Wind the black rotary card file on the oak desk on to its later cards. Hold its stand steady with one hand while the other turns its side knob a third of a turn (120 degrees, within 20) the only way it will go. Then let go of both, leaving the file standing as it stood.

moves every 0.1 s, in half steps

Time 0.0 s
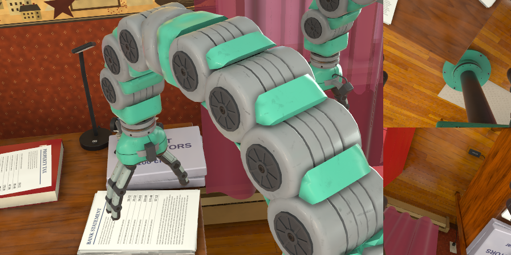C533 R557670507500600500415500448126t500425646i512574647m488574647e595578461 L466664445500600500585500552126t500575645i512426647m488426647e500572397

hold
R494504505495508504500t500506500i500494500m500494500 L496502509504502501500
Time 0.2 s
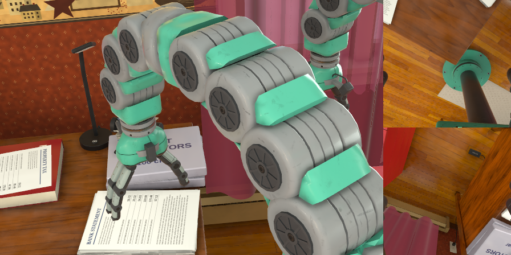C533 R557670507500600500415500448126t500425646i512573647m488573647e595578461 L465664445500600500585500552126t500575645i512426647m488426647e500572397

R484506515486518509500t500512500i500489500m500489500 L489508522512506501500
R468512526476530515500t500511500i500489500m500489500 L480514537519512502500
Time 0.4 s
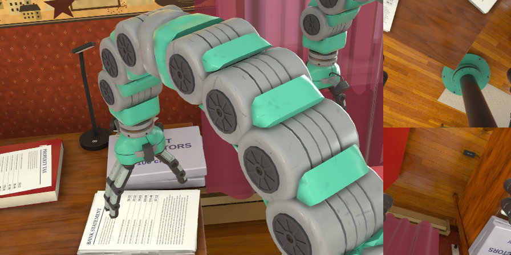C533 R555671509496600493411493455114t500434646i512565647m488565647e595580465 L464665448500600505587498550126t500575645i512426647m488426647e499573396

R456516535471538518500t500509499i500490499m500490499 L470520550525514504500
R450520540470542520500t500507500i500489500m500489500 L465522561528516503500
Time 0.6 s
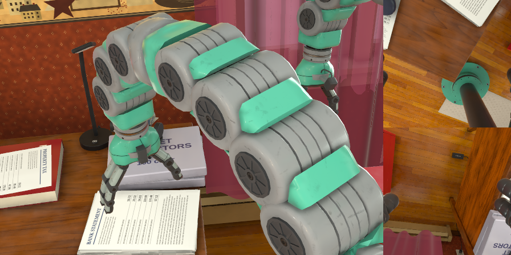C533 R549673513487598483406483470103t500439646i512559647m488559647e594585473 L460667454499599514589494545126t500575645i512426647m488426647e496574396

R449522542469542522500t500506500i500489500m500489500 L465524564529516504500
R448522543469544522500t500506500i500488500m500488500 L465524564530516503500
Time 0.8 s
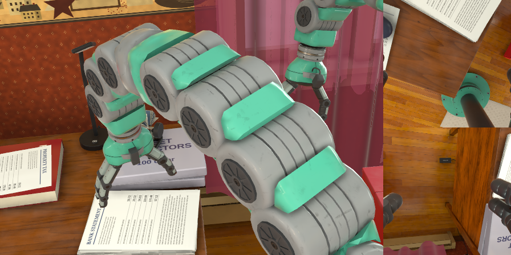C533 R544675517477594475405473487092t500443646i512552647m488552647e593592481 L457669461499597524592491539126t500575645i512426647m488426647e491577396

R449522539469544522500t500506500i500489500m500489500 L468522563530516503500
R447524538469544522500t500507500i500489500m500489500 L468524563529514504500
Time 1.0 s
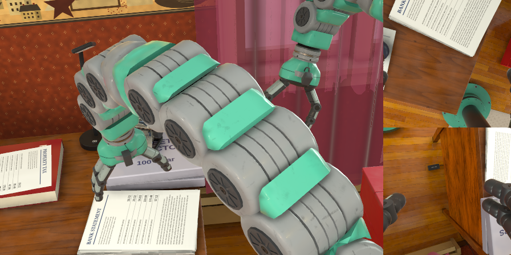C533 R538677521466589469406466506082t500446646i512545647m488545647e592600488 L453672468501594533594488532126t500575645i512426647m488426647e486580396

R447520538469544522500t500508500i500495500m500495500 L467524565531514506500
R449524539469544522500t500509500i500495500m500495500e505568546 L469526564530516503500
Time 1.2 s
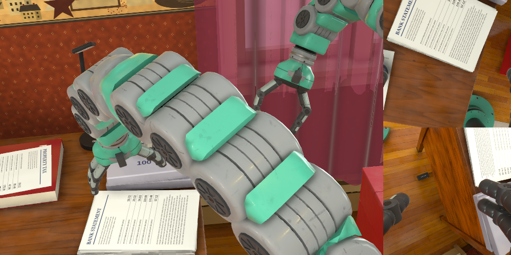C533 R532679525455582465411461524073t500451646i512541647m488541647e592608493 L450674475501590543596486526126t500575645i512426647m488426647e481584396

R447522538469544522500t500509500e512562541 L470526567530516503500
R449522539468544523500t500501500i500496500m500496500 L471526566529516504500
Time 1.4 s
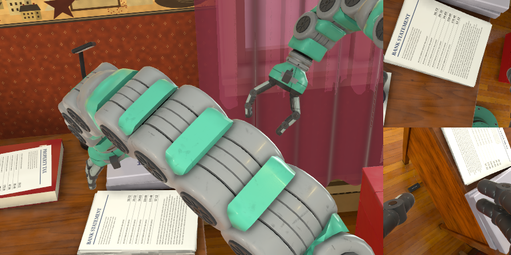C533 R527681529444575464419459542066t500457646i512539647m488539647e593615497 L447677482504586551597484519126t500575645i512426647m488426647e475590397

R445520537469544524500t500512498i500488498m500488498 L470524567531514506500
R445522537468544523500t500503500i500500499m500500499 L473526567532514504500
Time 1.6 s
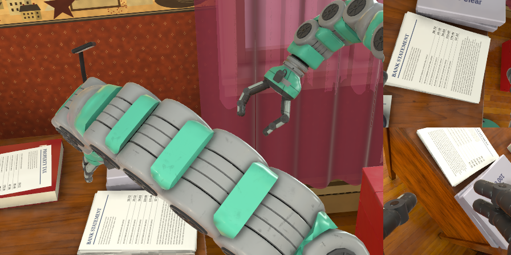C533 R521683533433565466430459558056t500461645i512534646m488534646e593622500 L444679490506580560598484512126t500575645i512426647m488426647e470596398

R446522535469544522500t500511498i500495499m500495499 L475528566530516503500
R446520535469546522500t500498501i500506501m500506501 L476528569529516504500
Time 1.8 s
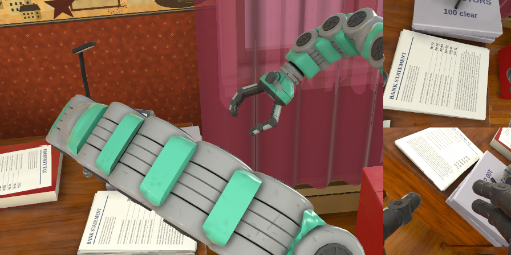C533 R516685536426559468440461570055t500463645i512535646m488535646e593628502 L442681495509575565598484506126t500575645i512426647m488426647e465604399

R446520532468546523500t500497500 L473526570531514506500
R443522533468546523500 L479532569529514504500
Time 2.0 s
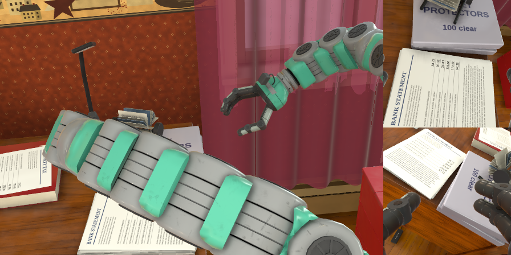C533 R509687540415547477459467585060t500461645i512538647m488538647e594633502 L439684504512567573599485497126t500575645i512426647m488426647e463612403

R443522530469544522500 L479534569529514504500e491588548
R446520529470544520500t500499500 L480530567529512504500e492580554
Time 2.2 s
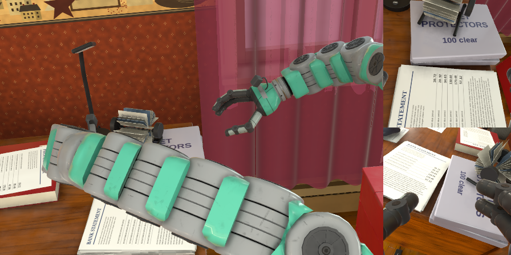C533 R503689544409538485475475593062t500460645i512539647m488539647e593637502 L437688512516560579599487490126t500575645i512426647m488426647e462622408

R448522526470542520500 L481528566529512504500e492576554
R448520526473540520500 L485526564528512503500e491576556
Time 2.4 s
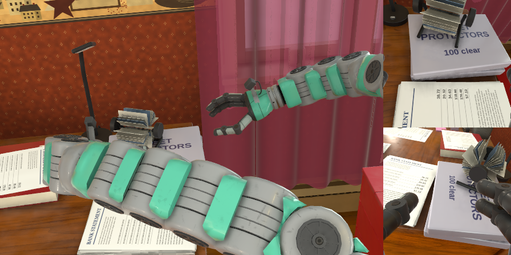C533 R499691546406532493486482597062t500460645i512539647m488539647e592641501 L436689517519554582598488485126t500575645i512426647m488426647e461629415

R449520525473540520500 L485524564528512503500e488578556
R447520521471540518500 L489526562528512503500e485582554
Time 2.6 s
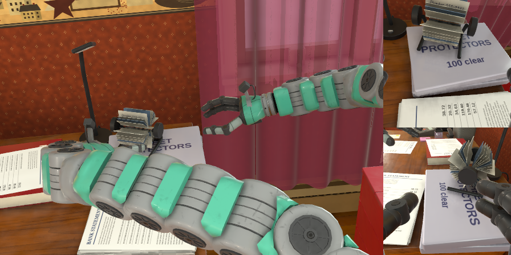C533 R492693550403524506504494600062t500460645i512539647m488539647e589645499 L434693525523545586597491478126t500575645i512426647m488426647e460638421

R451518519470542517500e472520477 L490524557528512503500e483586550
R457514518468542519500e474514475 L493520550528514503500e479588542
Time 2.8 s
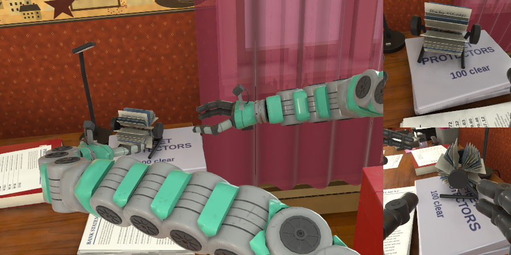C533 R488694552403519518519505598062t500460645i512539647m488539647e586647496 L433695531527537589596495473126t500575645i512426647m488426647e458646426

R467514510471538518500e476512475 L496518539526514502500e477578530
R477510508478532513500e479508474 L497512528523510502500
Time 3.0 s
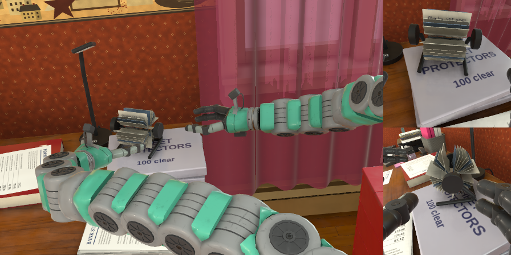C533 R485696554405515528531516594062t500460645i512539647m488539647e583649494 L432696535531530590595498468126t500575645i512426647m488426647e455655430

R486506502487518508500e488502483 L499506514514506501500
hold
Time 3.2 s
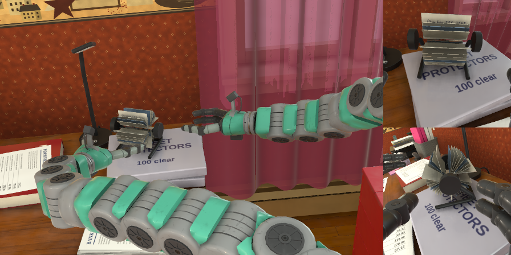C533 R484697554406514533535521591062t500460645i512539647m488539647e582650492 L433697536533527591594500466126t500575645i512426647m488426647e455660432

R502498501500502500500 L500498500
hold
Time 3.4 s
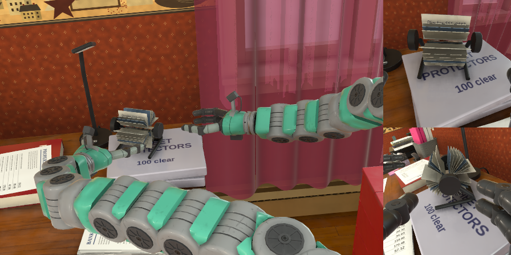C533 R484696554407514533535521591062t500460645i512539647m488539647e582649492 L433697536533526591594500466126t500575645i512426647m488426647e454660431

R500498500
R497500500499500502500 L502502501
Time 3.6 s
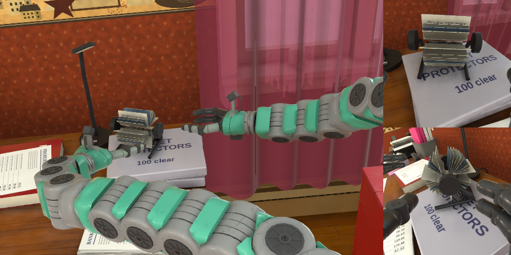C533 R484696554407514533535521591062t500460645i512539647m488539647e582649492 L433697536533526591594500466126t500575645i512426647m488426647e454660431

R490508503491500506500 L504512508499500502500
R482518507480500510500 L505524516498500503500
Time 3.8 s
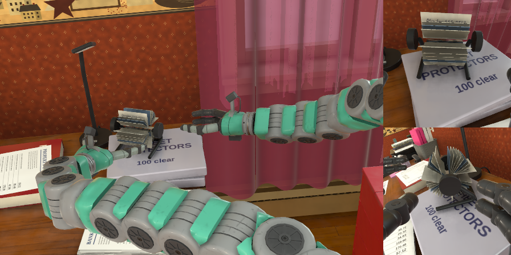C533 R482697555406513533535526590062t500460645i512539647m488539647e581650492 L433698537532527591594500466126t500575645i512426647m488426647e455661432

R470524510472502514500 L510536527496500505500
R463530513468502519500 L512542534497500508500
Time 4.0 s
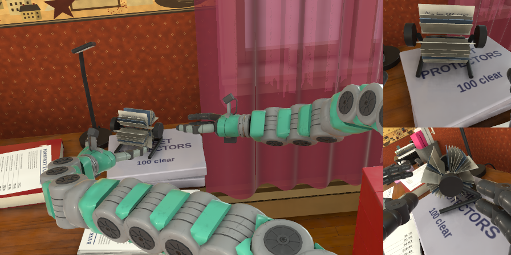C533 R479700556406511532534537587062t500460645i512539647m488539647e577653493 L434702540532529590594502466126t500575645i512426647m488426647e455663434

R459532512466502519500 L515546536497500508500
R458528513466502519500 L514548538495500506500
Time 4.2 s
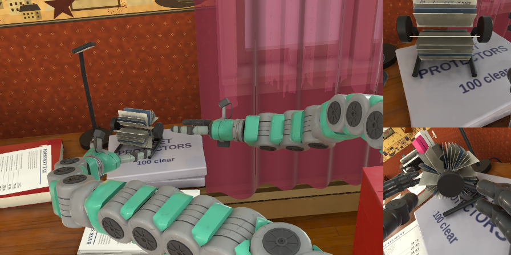C533 R475703557405509531531550581062t500460645i512539647m488539647e572658494 L436707544532531590594504466126t500575645i512426647m488426647e457667438

R455522514468502519500 L515546541495500506500
R456518515467504520500 L515542541495500506500
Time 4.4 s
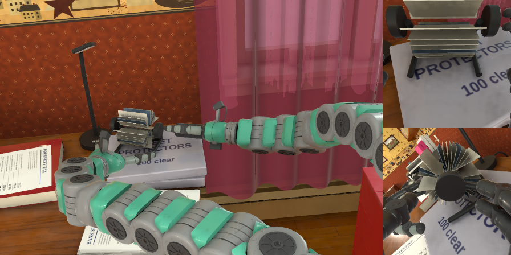C533 R470705559405506530527561574062t500460645i512539647m488539647e566663495 L437712548531533589594505465126t500575645i512426647m488426647e457672441

R460518513466504519500 L513536537495500506500
R464510511467504518500 L513528532496500505500
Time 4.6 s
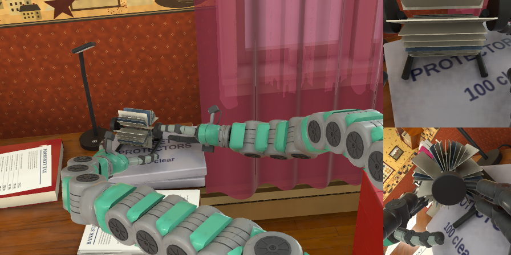C533 R466706560405503531523572566062t500460645i512539647m488539647e562668495 L438715552531536588593507465126t500575645i512426647m488426647e458676444

R473506512474502515500 L510520527498500506500
R478504506480502513500 L506516522t500497500i500503500m500503500
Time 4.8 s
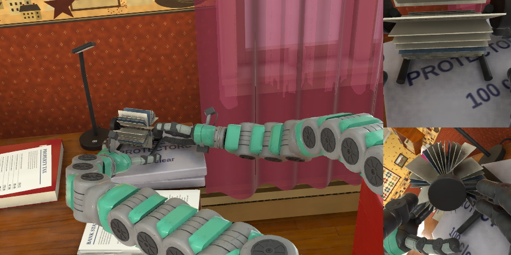C533 R463707561405501531520578559062t500460645i512539647m488539647e559671496 L440717555530537588593508464126t500575645i512426647m488426647e458679446

R486502505488502509500 L505512516499498502500t500492500i500509500m500509500
R490500503 L501508508t500488500i500512500m500512500
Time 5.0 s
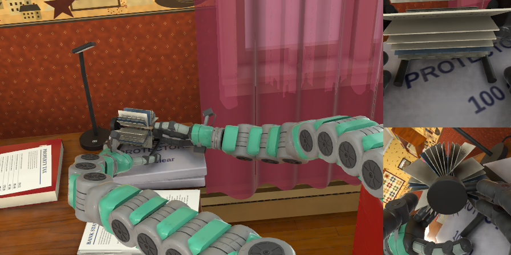C533 R461707561405500531518581556062t500460645i512539647m488539647e558672496 L440718556530537588593508465119t500569646i512433647m488433647e459680447

L502502504t500492500i500505500m500505500
L502502501t500499501i500500501m500500501
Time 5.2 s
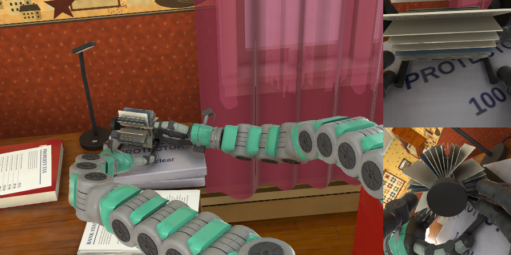C533 R461707562405499532518581556062t500460645i512539647m488539647e557673496 L440719556529537588593508465111t500564646i512436647m488435647e459681447

Lt500500501i500499501m500501501
Lt500497501i500503501m500505501
